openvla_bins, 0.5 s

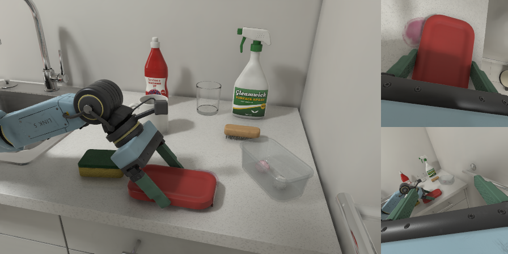R -100 55 33, 58 -29 76, 80 38 -47, 110. L -39 111 565, 61 76 23, -21 43 -88, 97. Camera 375, 2 -89 -45

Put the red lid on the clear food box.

128 128 128 128 128 128 255 131 102 115 128 135 131 214
